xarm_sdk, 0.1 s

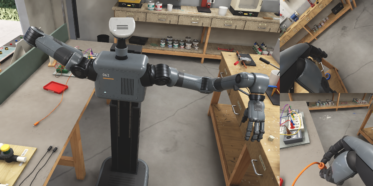R -275 -367 175, -21 -46 -86, -81 58 -11, 2, tips 16 35 123, 25 60 125, 6 45 63, -14 43 56. L 332 636 358, 0 0 -100, -100 0 0, 96, tips 17 13 122, 29 -106 123, 6 -107 125, -18 -107 121. Base. Camera 1158 217 1057, -82 -8 -56, -13 99 5
right.set_servo_cartesian([-275.5, -366.6, 175.5, -172.5, -29.6, -129.2])
right.set_gripper_position(14)
right.move_thumb(16.3, 34.6, 123.0)
right.move_index(24.7, 60.0, 124.8)
right.move_middle(5.6, 45.4, 63.3)
right.move_ring(-13.6, 42.9, 55.9)
left.set_servo_cartesian([332.3, 635.5, 358.0, -180.0, 0.0, -90.0])
left.set_gripper_position(850)
left.move_thumb(16.8, 12.6, 122.0)
left.move_index(29.1, -106.0, 123.5)
left.move_middle(5.6, -106.9, 124.6)
left.move_ring(-18.0, -107.0, 121.0)
base.move(0.0, 0.0, 0.0)

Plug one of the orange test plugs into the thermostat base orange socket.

right.set_servo_cartesian([-275.4, -366.8, 175.4, -172.5, -29.5, -129.2])
right.set_gripper_position(0)
right.move_thumb(18.3, 41.0, 121.4)
right.move_index(23.6, 52.7, 122.5)
right.move_middle(5.6, 45.4, 63.2)
right.move_ring(-13.5, 42.9, 55.8)
left.set_servo_cartesian([332.3, 635.3, 358.0, -180.0, 0.0, -90.0])
base.move(-3.6, 0.0, 0.0)
